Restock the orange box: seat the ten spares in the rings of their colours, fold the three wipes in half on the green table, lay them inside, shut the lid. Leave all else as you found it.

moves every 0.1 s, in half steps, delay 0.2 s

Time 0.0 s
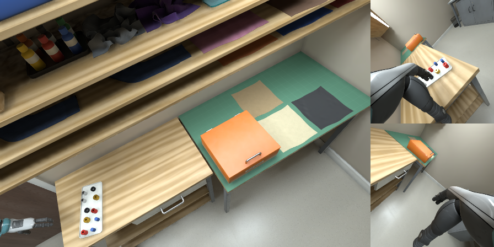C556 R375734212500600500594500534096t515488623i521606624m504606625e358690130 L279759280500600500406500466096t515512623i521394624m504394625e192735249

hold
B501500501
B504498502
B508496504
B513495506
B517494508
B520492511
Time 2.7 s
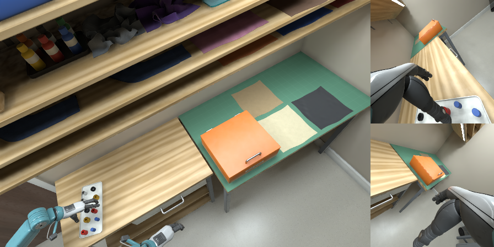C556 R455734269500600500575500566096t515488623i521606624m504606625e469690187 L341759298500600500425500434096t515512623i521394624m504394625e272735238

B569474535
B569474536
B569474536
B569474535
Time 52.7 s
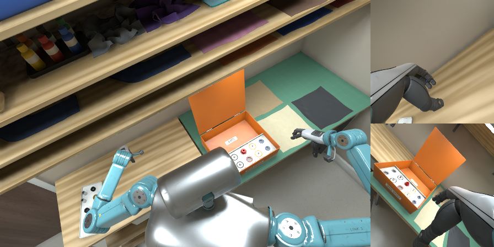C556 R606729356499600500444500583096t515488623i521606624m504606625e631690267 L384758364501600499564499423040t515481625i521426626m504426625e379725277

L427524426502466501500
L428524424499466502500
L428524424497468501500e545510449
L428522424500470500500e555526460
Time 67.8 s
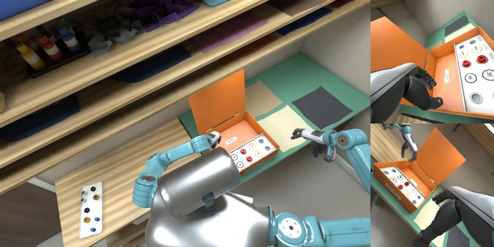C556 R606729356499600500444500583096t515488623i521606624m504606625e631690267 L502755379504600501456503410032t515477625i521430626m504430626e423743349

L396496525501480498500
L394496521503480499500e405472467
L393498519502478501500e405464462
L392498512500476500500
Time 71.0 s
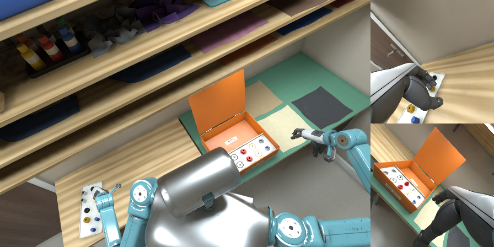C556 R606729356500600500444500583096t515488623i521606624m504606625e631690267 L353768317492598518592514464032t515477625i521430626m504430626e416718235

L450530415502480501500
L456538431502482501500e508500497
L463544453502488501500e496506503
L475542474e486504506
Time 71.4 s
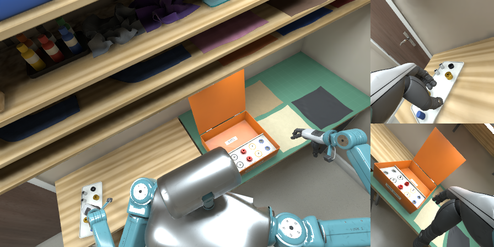C556 R606729356500600500444500583096t515488623i521606624m504606625e631689267 L342774298490598518596514478032t515477625i521430626m504430626e418712232

L484534488e486504506
L492526494e491504505
L498522499e490506506
L500518500e498508504
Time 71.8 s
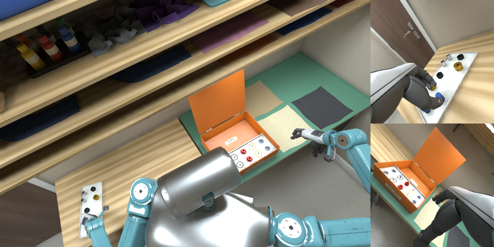C556 R606728356500600500444500583096t515488623i521606624m504606625e631690267 L337782293489598518597515481032t515477625i521430626m504430626e416713233

L502516501e499514506
L500516500e499514506
L500516500e503512504
L500510500e504508502
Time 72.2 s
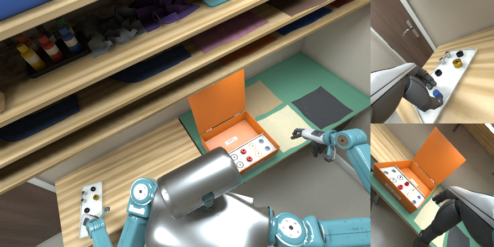C556 R606729356500600500444500583096t515488623i521606624m504606625e631690267 L337785293489598518597515481032t515477625i521430626m504430626e415715234

Le502504501
L500502500
hold
L500502500500498500500
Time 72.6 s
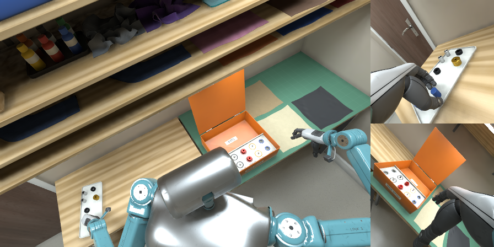C556 R606729356500600500444500583096t515488623i521606624m504606625e631690267 L337787293489598518597515481032t515477625i521430626m504430626e416716235

L500500500
hold
hold
Lt500499500
hold
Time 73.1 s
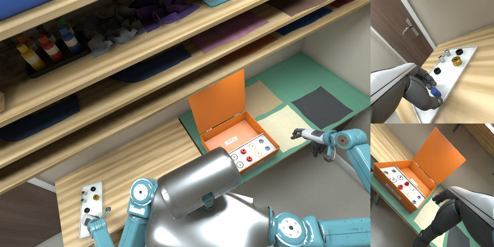C556 R606729356500600500444500583096t515488623i521606624m504606625e631690267 L337787293488598518597515482032t515477625i521430626m504430626e416716235

hold
Lt500496500i500504500m500504500
Lt500494500i500506500m500506500
Li500506500m500506500
Lt500495500i500506500m500506500
Lt500495500i500506500m500506500
Lt500495500i500506500m500506500
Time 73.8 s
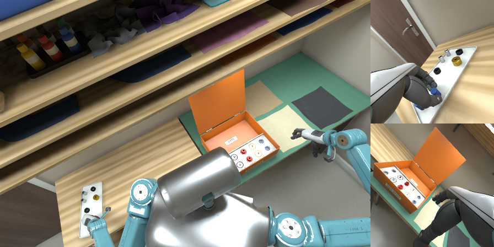C556 R606729356500600500444500583096t515488623i521606624m504606625e631690267 L337787293488598518597515482020t515471625i521436626m504436626e416716235

Lt500495500i500506500m500506500
Lt500498499i500502499m500501499
L500500500t500491497i500506497m500502498
Lt501483494i499510496m500504497
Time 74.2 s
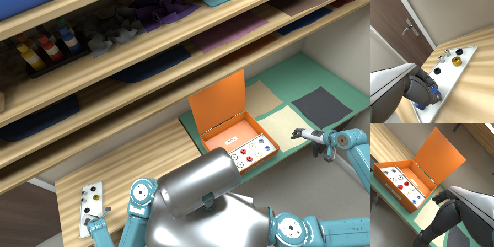C556 R606729356500600500444500583096t515488623i521606624m504606625e631690267 L337787293488598518597515482012t515469625i521441626m504442626e416716235

Lt502479492i499513495m500507497
Lt502480493
hold
hold
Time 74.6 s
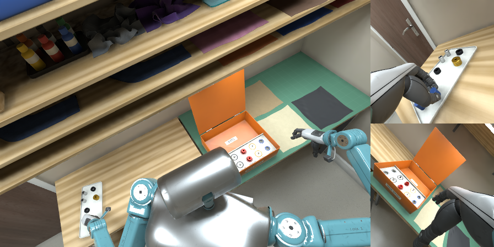C556 R606729356500600500444500583096t515488623i521606624m504606625e631690267 L337787293488598518597515482009t515466624i521442625m504441625e416716235

L500478500
L501452503500502500500e498472490
L505430518500504500500e503476490
L509422540500508500500e500488496
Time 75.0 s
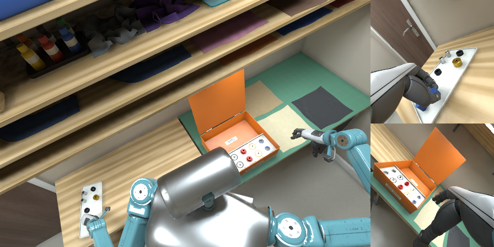C556 R606729356500600500444500583096t515488623i521606624m504606625e631690267 L337784293488598518597515482009t515466624i521442625m504441625e416715234

L518430567500512500500e491504505
L527448587500514500500e478522518
L536464595500516500500e472526522
L542472596500518500500e462516524
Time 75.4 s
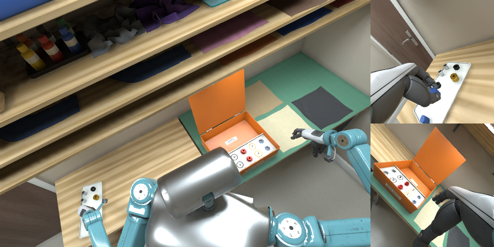C556 R606729356500600500444500583096t515488623i521606624m504606625e631690267 L340769304490598518596515476009t515466624i521442625m504441625e415712233

L547478594500520500500
L552482594500520500500
L554484594500520500500
L557486593501522498500
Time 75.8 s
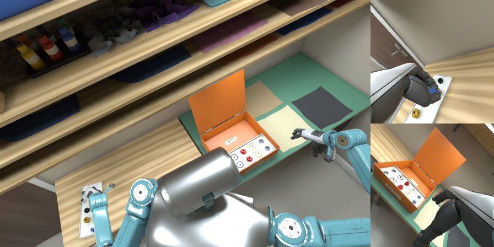C556 R606729356500600500444500583096t515488623i521606624m504606625e631690267 L350763326492598519591515461009t515466624i521442625m504441625e406718240

L559486589501524498500
L559486589500524500500e448516550
L559486589500526500500e444512559
L558486591500526500500e443512566
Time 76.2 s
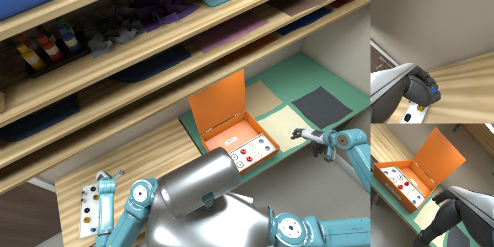C556 R606728356500600500444500583096t515488623i521606624m504606625e631690267 L361761343495598520585515449009t515466624i521442625m504441625e399721247

L561488590501526498500e446512574
L561488588501526498500e448508579
L565488585500528500500e452506584
L568488584500528500500e457502588
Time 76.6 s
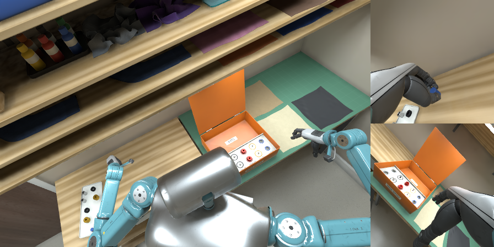C556 R606729356500600500444500583096t515488623i521606624m504606625e631690267 L375758364500598521572514432009t515466624i521442625m504441625e384725265

L573488578500528500500e461498588
L578490572500528500500e466492588
L587490563501528498500e474490585
L594490553501526498500e478486585
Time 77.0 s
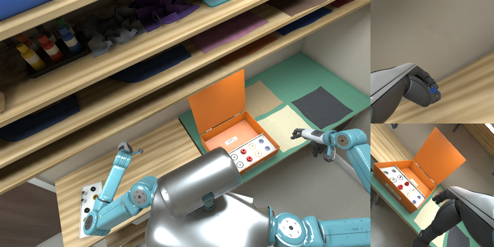C556 R606729356500600500444500583096t515488623i521606624m504606625e631690267 L389756379503598520559514420009t515466624i521442625m504441625e378725279

L600492542501524498500e483484585
L603494535502522501500e486478591
L606494530500522500500e490470598
L605492522501522498500e495460600
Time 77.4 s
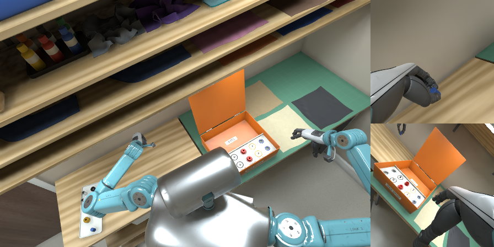C556 R606729356500600500444500583096t515488623i521606624m504606625e631690267 L409754390507598519543515411009t515466624i521442625m504441625e373722298

L597494516501520498500e502458595
L587496509500518500500e514482580
L586496507498516499500e534526568
L598496506499518497500
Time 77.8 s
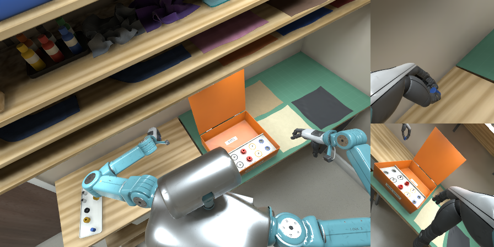C556 R606729356500600500444500583096t515488623i521606624m504606625e631690267 L430753394509598519530515406009t515466624i521442625m504441625e371714318

L609496505499522497500
L613496502501524498500
L610496498500524500500
L609498491500522500500
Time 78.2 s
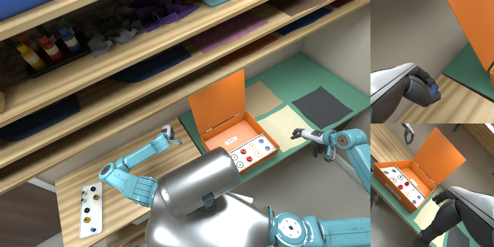C556 R606729356500600500444500583096t515488623i521606624m504606625e631690267 L451752395512598516517514402009t515466624i521442625m504441625e382725332

L606500483500520500500
L604502471501518498500
L602500461501518498500e580530528
L598500455501518498500e582526524
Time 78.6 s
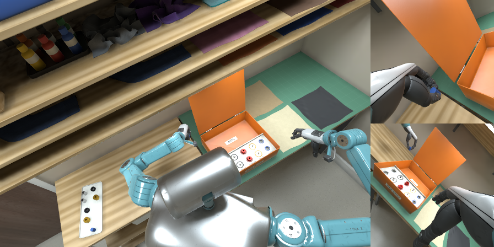C556 R606729356500600500444500583096t515488623i521606624m504606625e631690267 L473752392514598515502515401009t515466624i521442625m504441625e400737342

L597502456498516499500e585524522
L601504463498516499500e589520519
L604504473500516500500e592512516
L606504488500512500500e595504515
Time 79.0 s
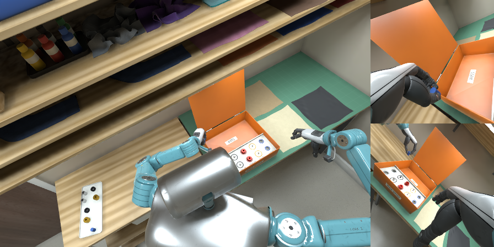C556 R606729356500600500444500583096t515488623i521606624m504606625e631690267 L497752382516598512488514402009t515466624i521442625m504441625e422744348

L608502502501508498500e595498515
L607502513501506498500e591492514
L607504517499506497500e589486510
L606504521498506499500
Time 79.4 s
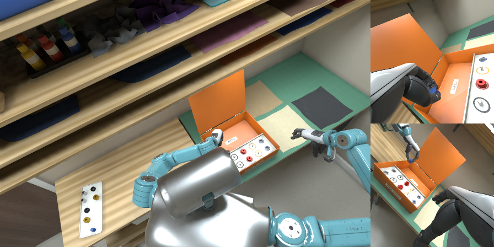C556 R606729356500600500444500583096t515488623i521606624m504606625e631690267 L520753382517598512482515403009t515466624i521442625m504441625e442744352

L607506523500506500500
L606506525501506498500
L607508523501508498500e573452516
L605510522501508498500e569432527
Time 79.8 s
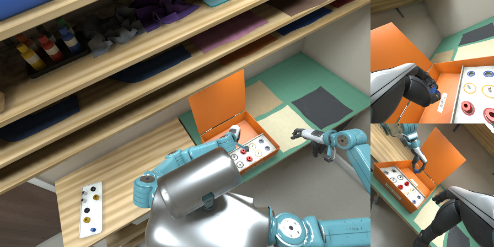C556 R606729356500600500444500583096t515488623i521606624m504606625e631690267 L542754386517598510477514404009t515466624i521442625m504441625e461739352

L604518520e569426523
L600532514499502497500e572432507
L585546508499502497500e568444493
L560556505e552462485
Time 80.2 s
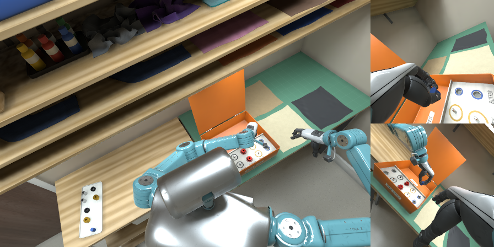C556 R606729356500600500444500583096t515488623i521606624m504606625e631690267 L564758390517598510473514405009t515466624i521442625m504441625e477725356

L536558504e536478486
L514552503e517490493
L503536504e505496498
hold
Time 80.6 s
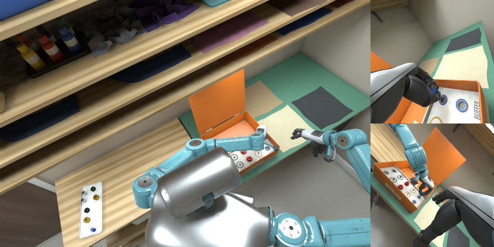C556 R606729356500600500444500583096t515488623i521606624m504606625e631690267 L573769390518598510473515405009t515466624i521442625m504441625e485719353

hold
L498502499
hold
hold
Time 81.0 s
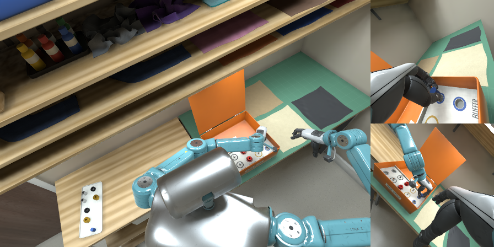C556 R606729356500600500444500583096t515488623i521606624m504606625e631690267 L573771391518598510473515405009t515466624i521442625m504441625e485719353

L499502502
L497506501
L497508501
L498508499
L500508500
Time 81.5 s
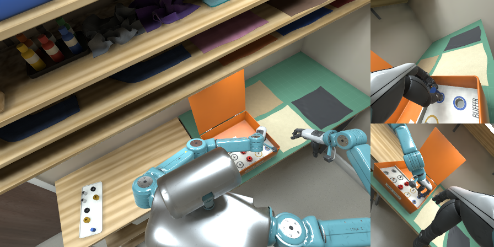C556 R606729356500600500444500583096t515488623i521606624m504606625e631690267 L573772391518598510473514405009t515466624i521442625m504441625e485719353

L500508500
L500508500
L500508500
L500508500
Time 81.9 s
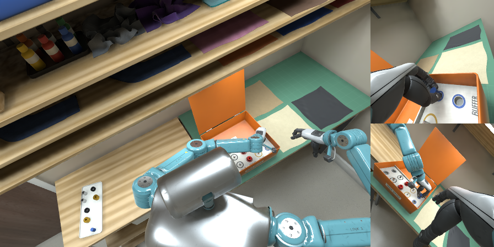C556 R606729356500600500444500583096t515488623i521606624m504606625e631690267 L573774391518598510473514405009t515466624i521442625m504441625e485720353

L500508500
L500508500
L500508500
hold
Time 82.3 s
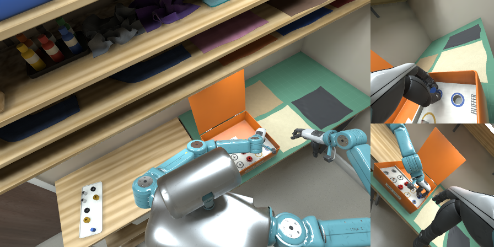C556 R606729356500600500444500583096t515488623i521606624m504606625e631690267 L573776391518598510473514405009t515466624i521442625m504441625e485721352

hold
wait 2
Lt502490497i499507498m500504498
Lt500499500i500501500m500501500
Lt500501500i500499500m500499500
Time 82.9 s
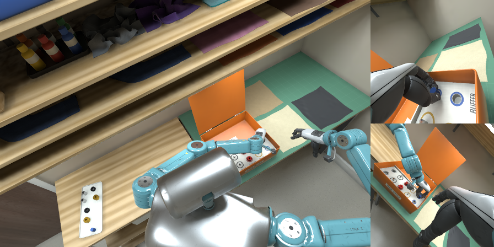C556 R606729356500600500444500583096t515488623i521606624m504606625e631690267 L573776391518598510473514405009t515466624i521442625m504441625e485721352

Lt500502500i500499500m500498500
Lt500502500i500498500m500498500
Lt500503500m500498500
Lt500506500i500495499m500495499
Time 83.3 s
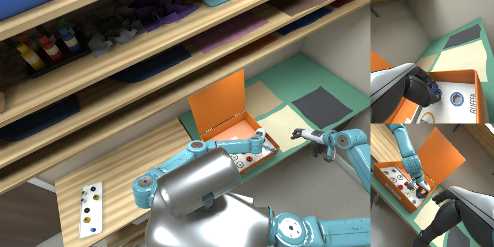C556 R606729356500600500444500583096t515488623i521606624m504606625e631690267 L573776391518598510473514405013t515467624i522439626m504439626e485721352

Lt500507500
Lt500507501m500497500
Lt500507501m500498501
Lm501498501
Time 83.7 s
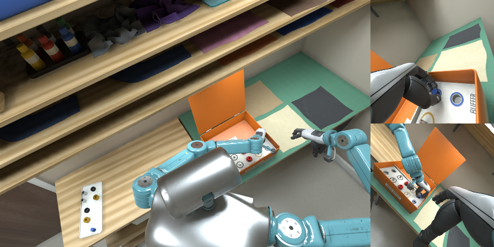C556 R606729356500600500444500583096t515488623i521606624m504606625e631690267 L573776391518598510473514405020t515471623i522435625m504435624e485721352

hold
Lt500502500i500499500m500499500
L500504500t500496500i499501500m500502500
Lt501491498i499505499m500503499
L500502500t501486497i499508498m500505499
L502482501t500503501i500499501m500499500
L497458501t499507502
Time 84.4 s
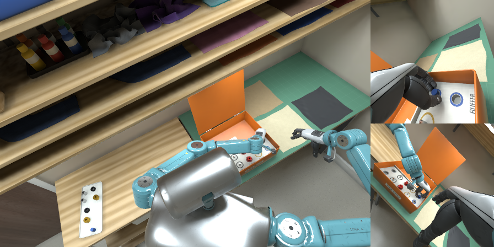C556 R606729356500600500444500583096t515488623i521606624m504606625e631690267 L573776391518598510473514405015t516467623i521437624m504436625e485721352

L495462502t499509502i501496501m500497501
Lt500503500
L500498500
Lt500499500i500501500
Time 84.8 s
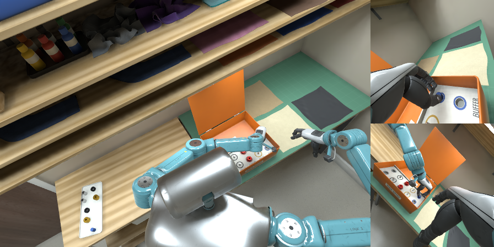C556 R606728356500600500444500583096t515488623i521606624m504606625e631690267 L572771391518598510473514405022t515472624i521435625m504435625e484719354

L497496501t500503500i500497500m500496500
L483482503t500504500i500496500m500495500e481488520
L468466502t500504500e464478538
L448450501e445478549
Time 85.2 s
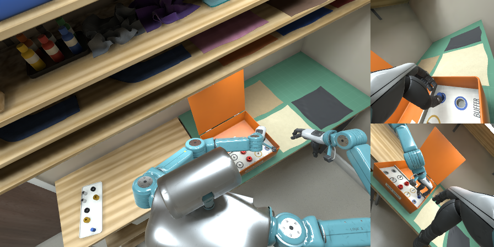C556 R606729356500600500444500583096t515488623i521606624m504606625e631690267 L572770391518598510473514405026t515474624i521433625m504432625e482718356

L430446497e428484552
L414456489498504504500
L404472482496508507500
L403482475496510509500
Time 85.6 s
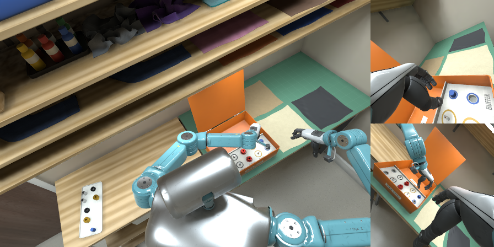C556 R606729356499600500444500583096t515488623i521606624m504606625e631690267 L560760391518598510473515405032t515477624i522430625m504429626e468715366

L403488470496510507500
L403492466496508507500
L403492466496508507500
L405492467496508509500
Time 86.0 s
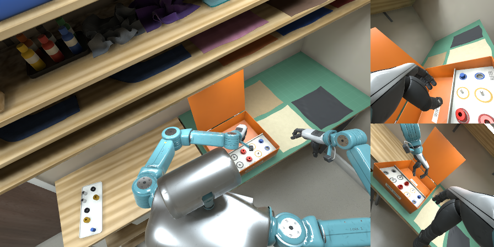C556 R606729356499600500444500583096t515488623i521606624m504606625e631690267 L539756385514599507466512407032t515477624i522430625m504429626e449716371

L405494467496510509500
L401496469496510509500
L401498474496508507500
L400498482496500507500e409484486
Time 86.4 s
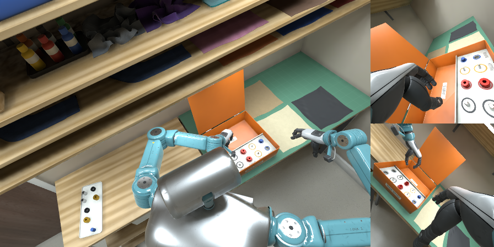C556 R606729356499600500444500583096t515488623i521606624m504606625e631690267 L522754379510599505460508409032t515477624i522430625m504429626e436715371

L400498491496494507500e410480480
L399500502497488505500e410480474
L398500512497484505500e409478467
L400500522497480505500e411474463
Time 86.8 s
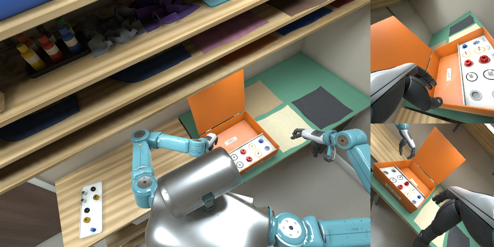C556 R606728356499600500444500583096t515488623i521606624m504606625e631690267 L501754375506600502459505409032t515477624i522430625m504429626e416713368

L403498530498482504500
L405500536498482504500
L410500538498484504500
L421500539498484504500
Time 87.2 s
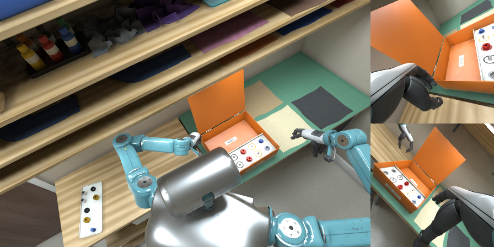C556 R606729356499600500444500583096t515488623i521606624m504606625e631690267 L477754380503600502472502404032t515477624i522430625m504429626e393706357

L434500534498488504500
L451500527499490502500
L466500519499494502500
L482500509
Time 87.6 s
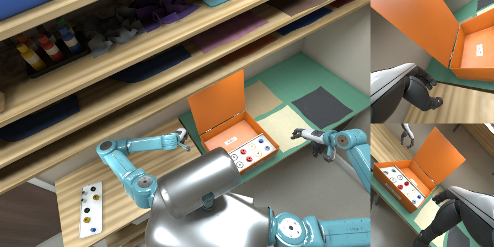C556 R606729356500600500444500583096t515488623i521606624m504606625e631690267 L461754387500600500482500402032t515477624i522430625m504429626e383701349

L494498504500498500500
hold
hold
hold
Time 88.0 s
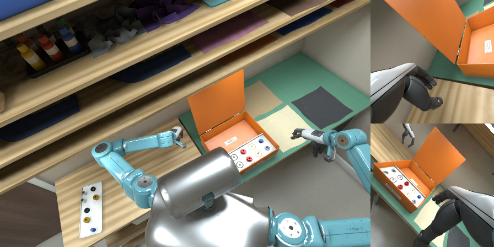C556 R606729356500600500444500583096t515488623i521606624m504606625e631690267 L458753389500600500484500401032t515477624i522430625m504429626e382700348

hold
Le502516496
Le502530492
L500502500e503536490
Le503536490
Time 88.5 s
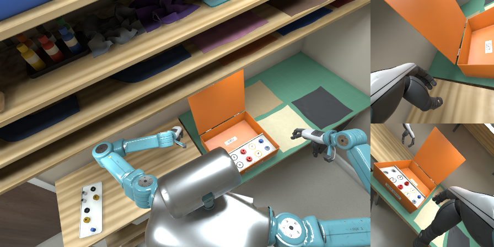C556 R606728356500600500444500583096t515488623i521606624m504606625e631690267 L458753389500600500484500401032t515477624i522430625m504429626e382701347

Le504538491
Le505540489
Le509542487
Le512546486
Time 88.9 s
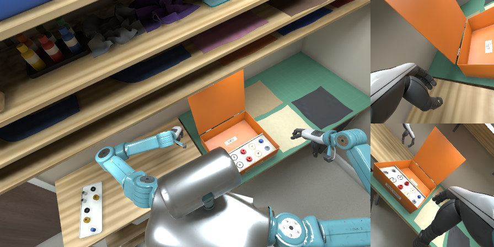C556 R606729356500600500444500583096t515488623i521606624m504606625e631690267 L458753389500600500484500401032t515477624i522430625m504429626e383711345

Le514550485
Le517554484
Le522558482
Le528562478
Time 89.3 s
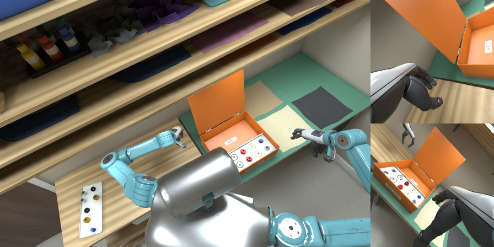C556 R606729356500600500444500583096t515488623i521606624m504606625e631690267 L458753389500600500484500401032t515477624i522430625m504429626e386721341

L491500500500498500500e520548477
L470500503500492500500e493514474
L443502503500486500500
L414502502500478500500
